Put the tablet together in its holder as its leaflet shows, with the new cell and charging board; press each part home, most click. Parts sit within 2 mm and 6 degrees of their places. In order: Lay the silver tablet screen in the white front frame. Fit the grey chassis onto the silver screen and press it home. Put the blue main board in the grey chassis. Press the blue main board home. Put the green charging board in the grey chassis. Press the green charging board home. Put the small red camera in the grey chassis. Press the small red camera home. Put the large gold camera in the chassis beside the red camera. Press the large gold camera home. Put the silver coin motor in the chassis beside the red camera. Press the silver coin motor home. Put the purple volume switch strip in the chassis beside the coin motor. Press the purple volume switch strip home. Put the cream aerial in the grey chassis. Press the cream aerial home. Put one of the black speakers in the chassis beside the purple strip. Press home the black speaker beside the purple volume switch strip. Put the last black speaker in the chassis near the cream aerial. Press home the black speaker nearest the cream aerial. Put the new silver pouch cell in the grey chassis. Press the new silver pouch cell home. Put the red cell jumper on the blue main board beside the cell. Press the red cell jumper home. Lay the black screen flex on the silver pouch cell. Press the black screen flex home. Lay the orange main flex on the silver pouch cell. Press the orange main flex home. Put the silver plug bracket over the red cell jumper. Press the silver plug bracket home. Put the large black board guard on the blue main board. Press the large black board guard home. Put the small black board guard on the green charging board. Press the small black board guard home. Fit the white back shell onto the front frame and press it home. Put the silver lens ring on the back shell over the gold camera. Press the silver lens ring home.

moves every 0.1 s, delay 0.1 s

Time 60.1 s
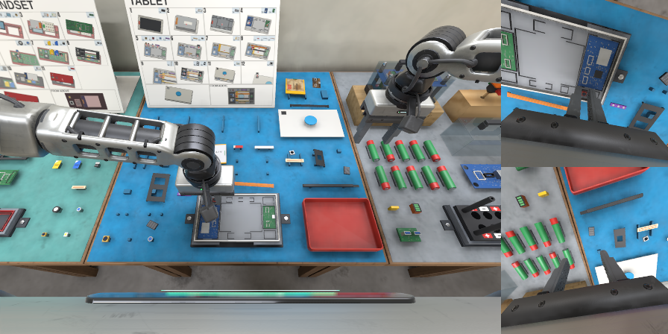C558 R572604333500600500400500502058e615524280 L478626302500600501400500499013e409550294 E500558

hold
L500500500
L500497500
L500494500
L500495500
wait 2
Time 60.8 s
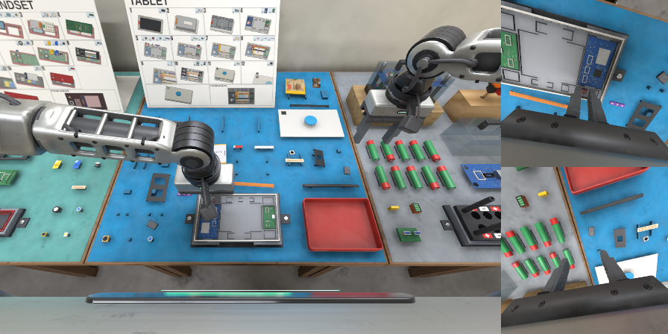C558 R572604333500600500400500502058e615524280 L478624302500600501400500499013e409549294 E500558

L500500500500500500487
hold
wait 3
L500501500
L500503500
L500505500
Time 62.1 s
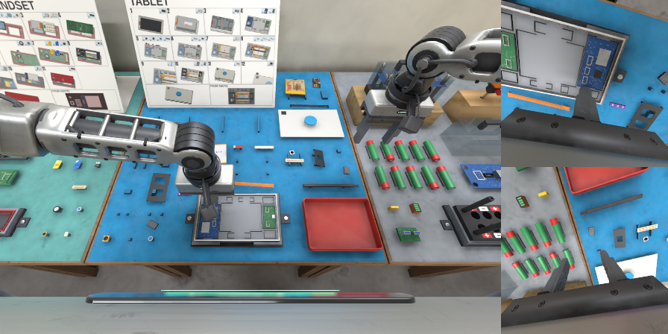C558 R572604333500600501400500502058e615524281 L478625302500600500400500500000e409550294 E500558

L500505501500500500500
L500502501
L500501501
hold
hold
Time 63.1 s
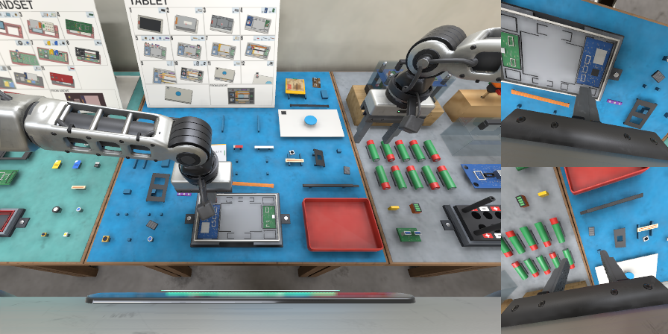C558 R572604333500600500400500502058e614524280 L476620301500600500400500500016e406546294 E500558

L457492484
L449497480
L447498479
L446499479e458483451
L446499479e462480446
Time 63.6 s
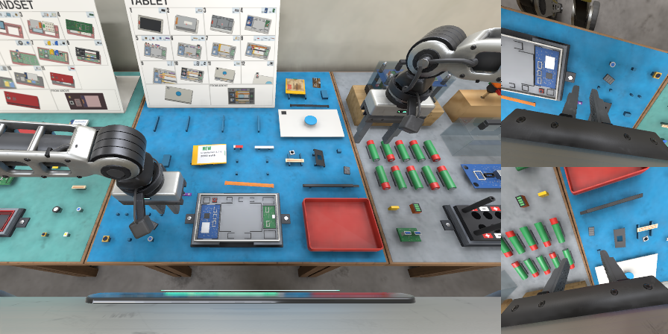C558 R572604333500600500400500502058e615524280 L449617291500600500400500500021e383539272 E500558

L447499479
L448500480
L454500482
L462499485
L474500489
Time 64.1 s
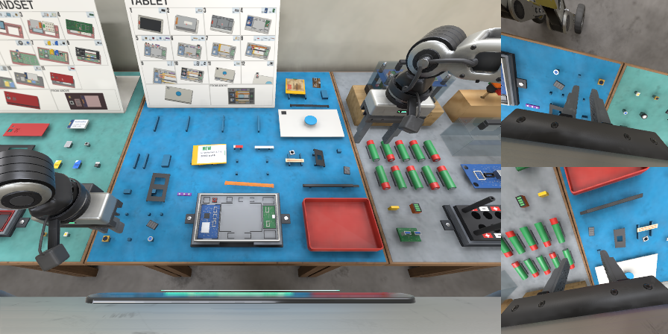C558 R572604333500600500400500502058e615524280 L424617280501600500400501500021e371531242 E500558

L484500493
L491500497
L495500499
hold
hold
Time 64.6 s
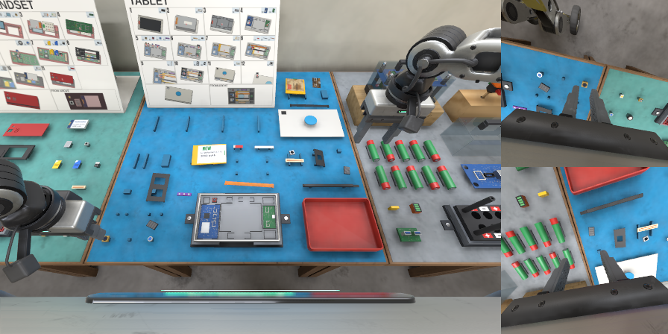C558 R572604333500600500400500502058e615524280 L419617278500600500400500500021e370529236 E500558

hold
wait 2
L500509501
L500517501
L500519501
L500517501
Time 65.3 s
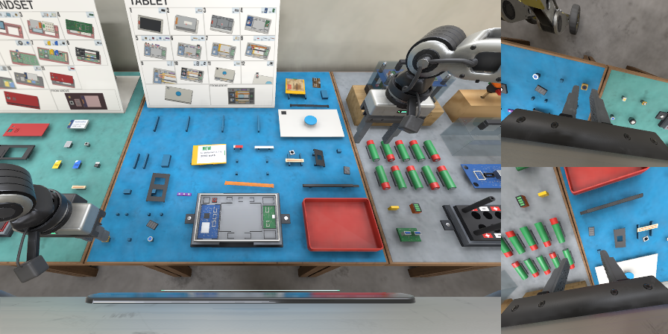C558 R572604333500600500400500502058e615524280 L419622279500600500400500500021e371530239 E500558

L500513500
L500508499
L500504500
L500502500
L500501500
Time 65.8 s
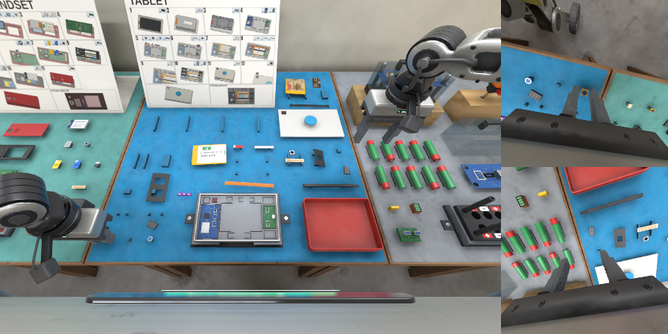C558 R572604333500600500400500502058e615524280 L419626279500600500400500500021e371532242 E500558

hold
L500500500500500500489
hold
hold
L500500500500500500497
hold
L500500500500500500497
L500500500500500500497
L500500500500500500497
L500500500500500500497
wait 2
L500497500
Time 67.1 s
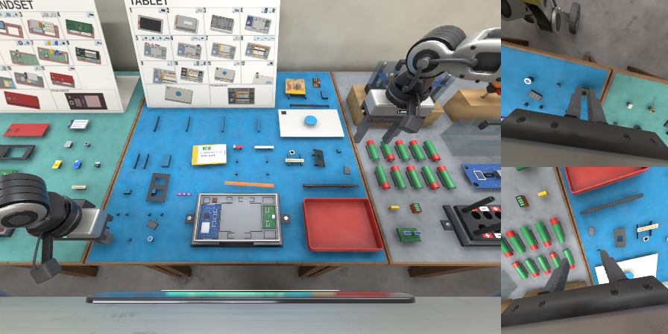C558 R572604333500600500400500502058e615524280 L419627279500600500400500500012e371532242 E500558

L501492500
L505483502
L513477506
L532482514
L551491521e514513560
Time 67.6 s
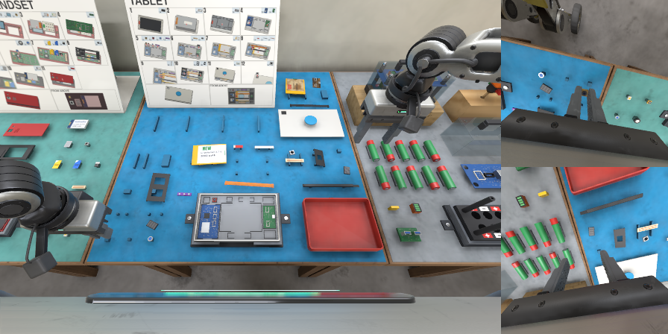C558 R572604333500600501400500502058e615524280 L426618282500600500400500500012e372532246 E500558

L560497526
L560499527
L561500525
L561500524
L556501523e545511547
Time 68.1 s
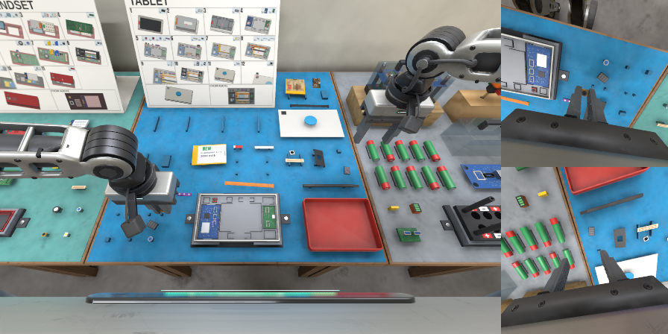C558 R572604333500600500400500502058e615524280 L458618296500600500400500499012e391542282 E500558

L547502520e542508536
L531506513e529507521
L516510506
L506508502
L502504501
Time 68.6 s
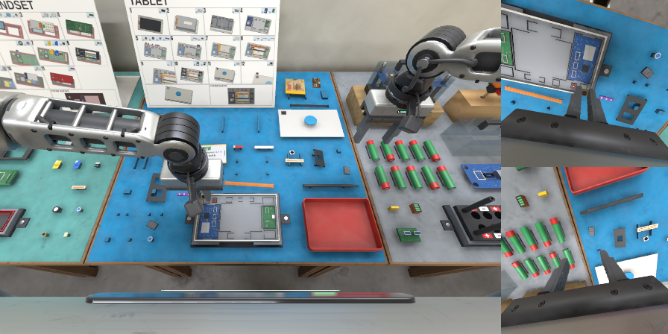C558 R572604333500600500400500502058e615524280 L473621302500600500400500499012e404546293 E500558

hold
L500501500
hold
L500500500
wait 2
L500503500500500504500
L500506500500500507500
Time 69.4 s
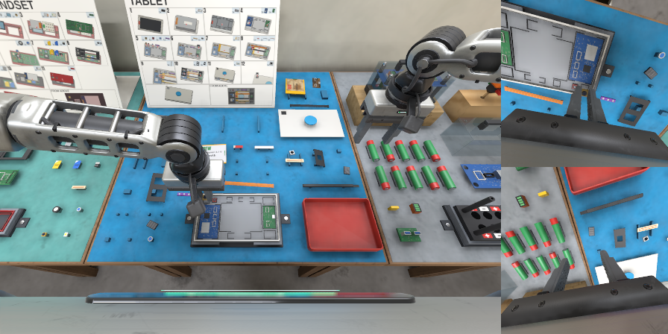C558 R572604333500600500400500502058e615524280 L473621302500600500400500500012e406546293 E500558

L500507500500500506500
L500506500
L499504500
L500503500500500500505
hold
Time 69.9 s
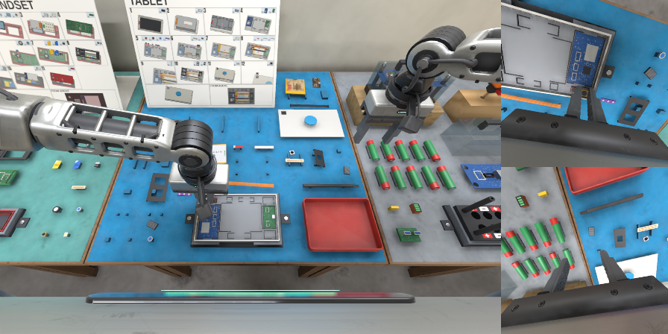C558 R572604333500600500400500502058e615524280 L473624302493600500400493500013e409548295 E500558

L500500500
L500497500
L500495500
hold
hold
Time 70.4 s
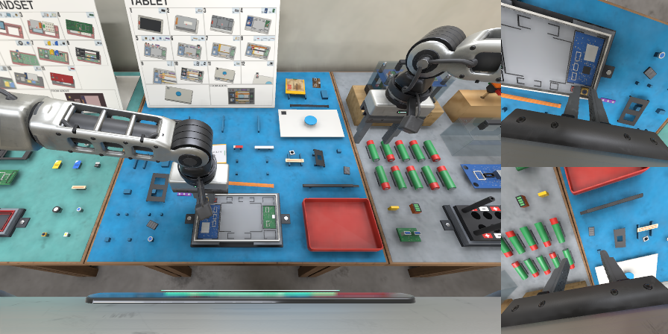C558 R572604333500600500400500502058e615524280 L473623302493600500400493500017e409547295 E500558

hold
L500500500500500500483
hold
hold
hold
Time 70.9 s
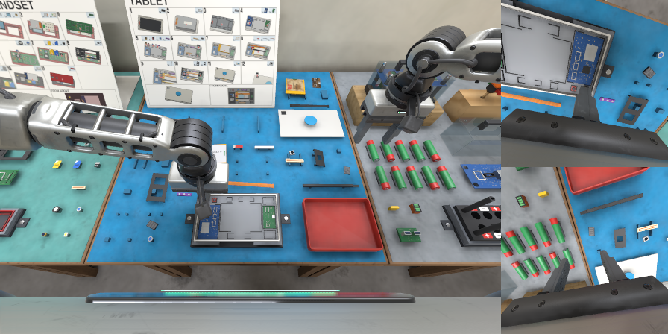C558 R572604333500600500400500502058e615524280 L473623302493600500400493500000e409547295 E500558

L500501500500500498500
L500503500500500494500
L500505500500500493500
L500506500
L500506500
L500508500
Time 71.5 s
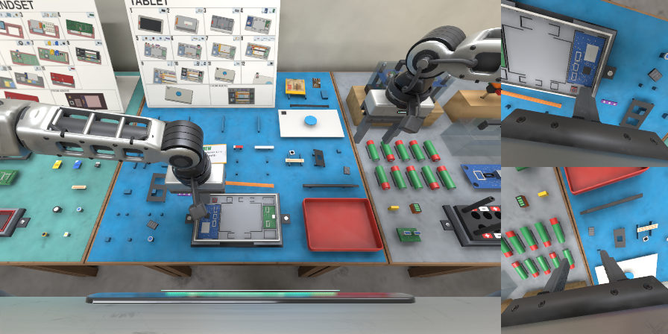C558 R572604333500600501400500502058e615524280 L473625302500600500400500500000e405548292 E500558

L500508500
hold
L500506500
L500503500
L500501500
hold
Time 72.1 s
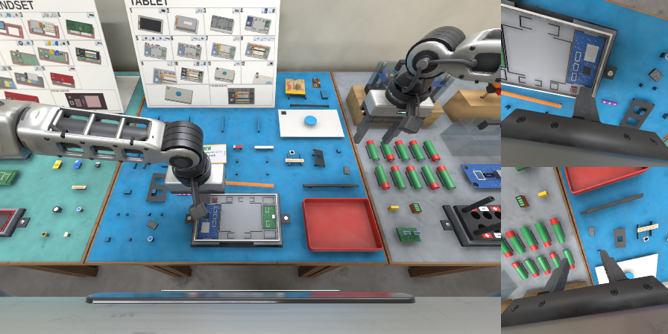C558 R572604333500600500400500502058e615524280 L473625302500600500400500500000e405548292 E500558

L500501500
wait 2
L500497500
L499493499
L496487497
L490483492500500500519
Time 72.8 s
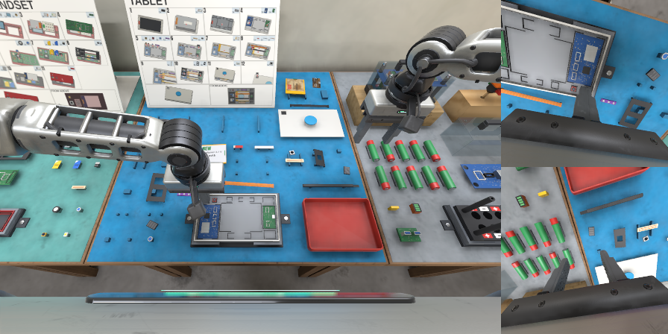C558 R572604333500600500400500502058e615524280 L472622301500600500400500500000e404547292 E500558

L478486482e475487486
L465492472
L459496468
L458498467
L463499470
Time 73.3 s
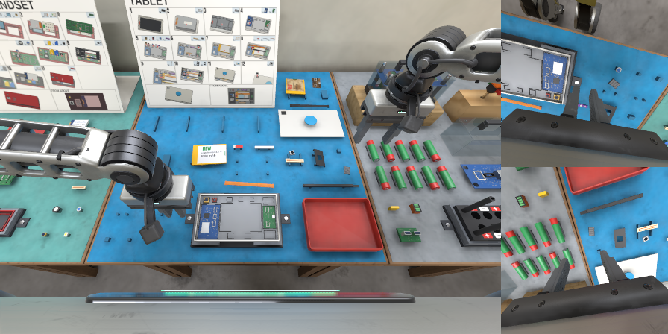C558 R572604333500600500400500502058e615524280 L455617287500600500400500500019e386541277 E500558

L470499475
L479500483500500500500
L487500490
L493500495
L497500498
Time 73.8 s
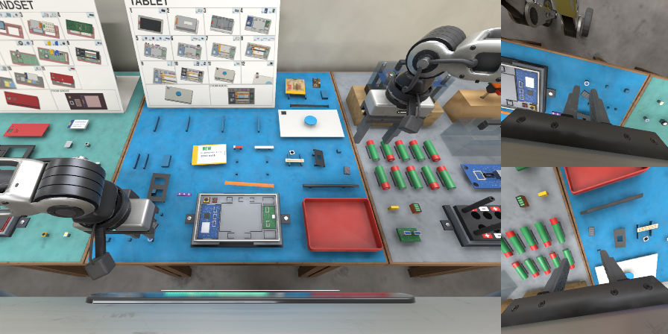C558 R572604333500600500400500502058e615524280 L445617279501600501400501500019e378538263 E500558

hold
hold
L500500500
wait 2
L499509500
L498518500
L499520500499501500500
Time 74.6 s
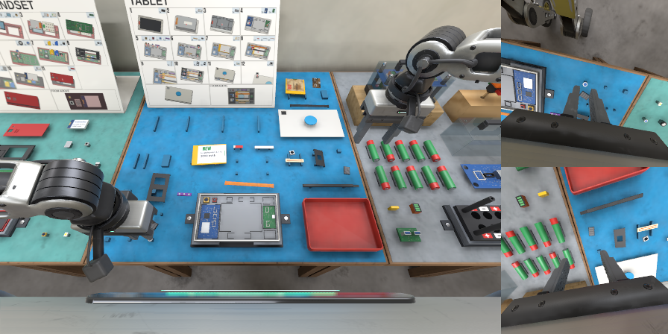C558 R572604333500600500400500502058e614524280 L444619279500600501400500500019e378540263 E500558

L500518500e504505507
L500513500500500500500
L500508500
L500504499
L500502500
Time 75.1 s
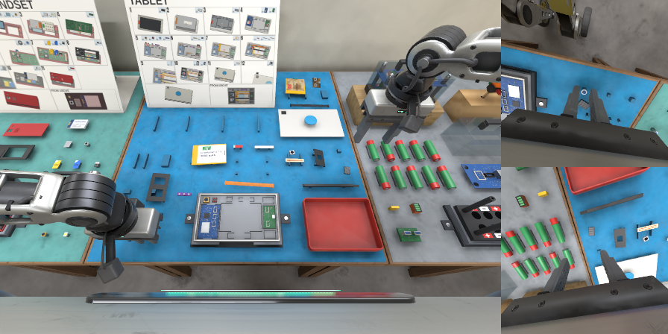C558 R572604333500600500400500502058e615524280 L444626279500600500400500500019e379541265 E500558

L500501500
hold
hold
L500500500500500500490
hold
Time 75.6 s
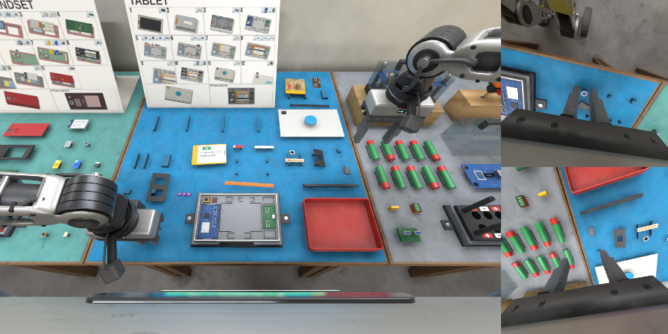C558 R572604333500600500400500502058e615524280 L444627279500600500400500500013e380542265 E500558

hold
L500500500500500500497
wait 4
L500496500
L500492500
L503484502
L509479505
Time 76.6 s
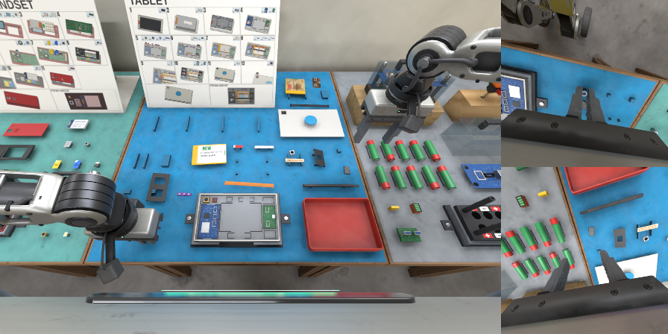C558 R572604333500600500400500502058e615524280 L444624279500600500400500500009e379540265 E500558

L525482513
L540488522
L549494527e541508552
L552498528
L553500528
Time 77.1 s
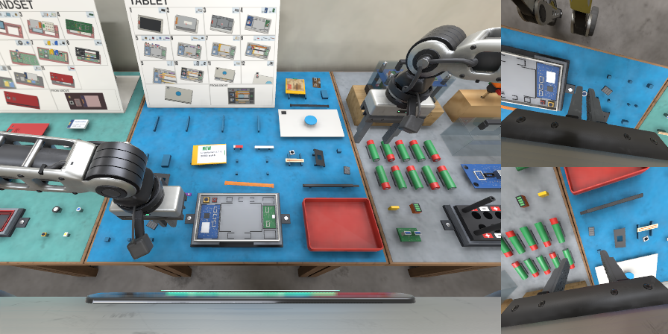C558 R572604333500600500400500502058e615524280 L462618289500600500400500500009e395544286 E500558

L551500527
L545501524501499499500
L537504520
L523508512
L511510506
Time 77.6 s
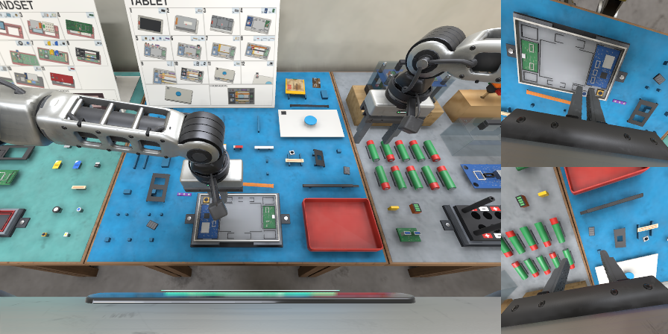C558 R572604333500600500400500502058e614524280 L486619302500600500400500499009e416549298 E500558

L503508502
L501504501
hold
hold
hold
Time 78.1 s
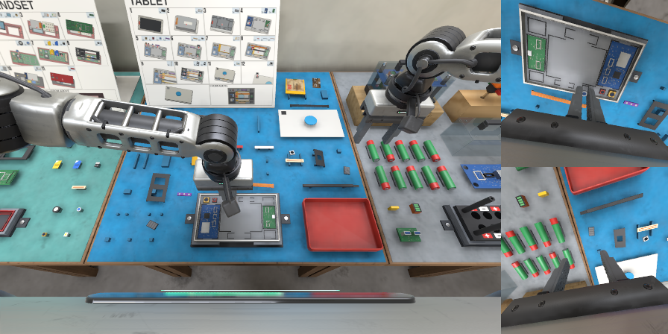C558 R572604333500600500400500502058e615524280 L487622303501600501400501499009e417550298 E500558

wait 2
L499506500500501501500
L498510500e503501501
L499510499
L500506500
L500504500
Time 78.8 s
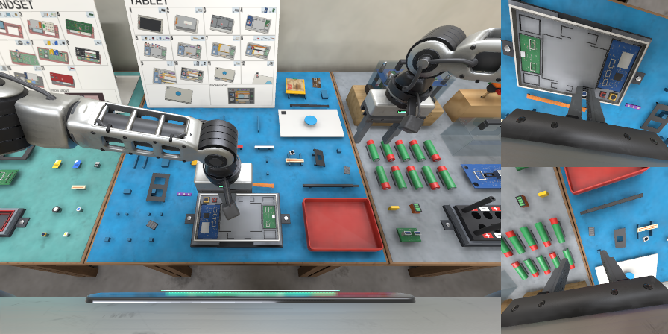C558 R572604333500600500400500502058e615524280 L487625302500600500400500500009e418551298 E500558

L500502500500500500506
L500501500
L500500500
L500498500
L500495500
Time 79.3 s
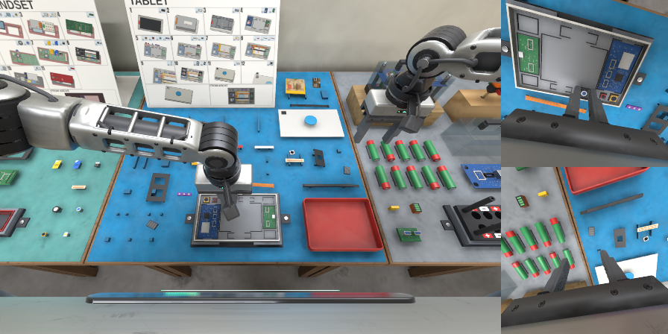C558 R572604333500600500400500502058e615524280 L487625302500600500400500500015e418551298 E500558

L500495500
hold
hold
hold
L500500500500500500485
hold
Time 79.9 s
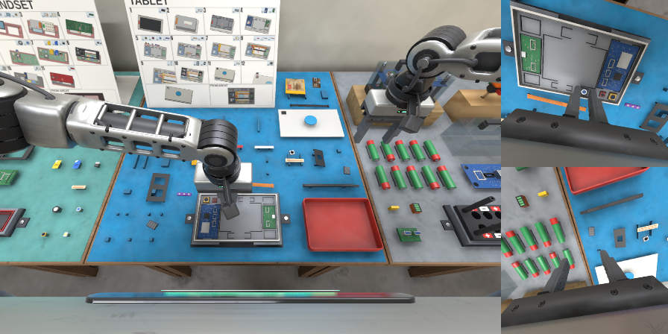C558 R572604333500600500400500502058e615524280 L487624302500600501400500500014e418550298 E500558

hold
hold
L500501500
L500503500
L500504500499500500500
L500504500
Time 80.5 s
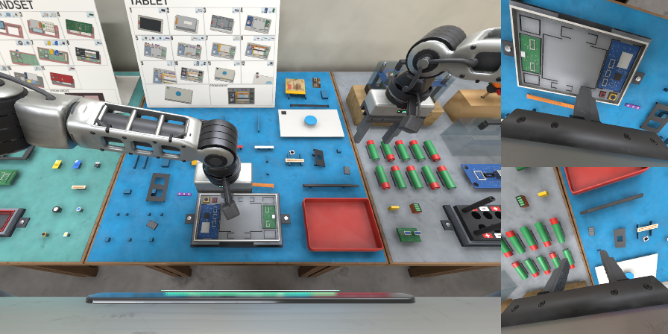C558 R572604333500600500400500502058e615524280 L487625302500600500400500500000e418551298 E500558

hold
L500502500
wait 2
L500499500
L499494500
L494485501
L486480503500500500540
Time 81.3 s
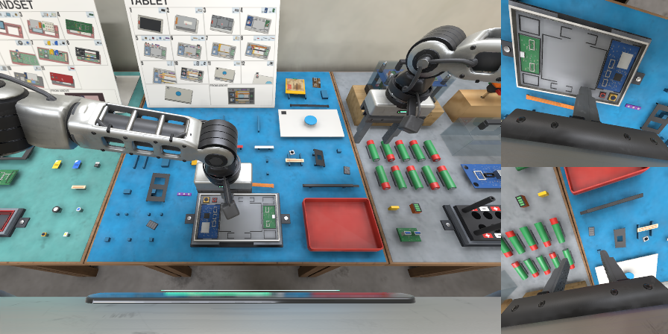C558 R572604333500600500400500502058e614524280 L487623302500600500400500500000e416549298 E500558

L468485506500501500540
L452494509500502500540
L448500509e457486476
L455501508500501499500e465487477
L468501505500501500500
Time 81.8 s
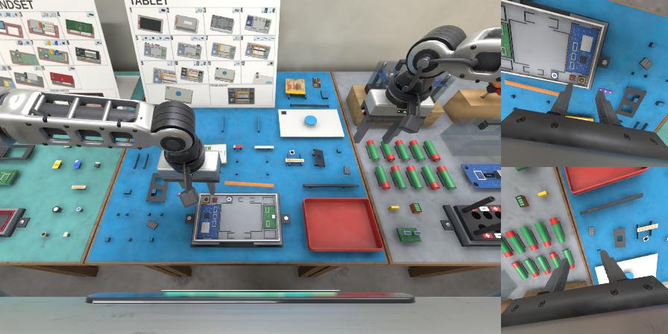C558 R572604333500600500400500502058e615524280 L466618306500600500400500502043e397542288 E500558

L480501503
L490501502
L495500501500500500500
hold
L500500500
